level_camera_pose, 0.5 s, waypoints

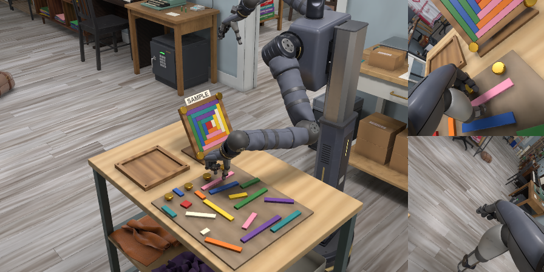R 107 651 1992, 0 100 0, -76 0 65, 96, tips 15 -12 123, 21 106 124, 4 106 125, -13 107 122, -28 104 102. L 39 946 1334, 0 100 0, 66 0 -75, 16, tips 15 -25 125, 15 -69 126, 6 -44 74, -10 -40 66, -22 -39 60. Base. Camera 992, -1 51 86, 100 2 0
R527663748500600500424500565096t500500500i500500500m500500500r500500500l500500500 L510736584500600500566500425016t500500500i500500500m500500500r500500500l500500500 B500500500

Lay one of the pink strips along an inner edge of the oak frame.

L509744584500600500566500425016l501500500
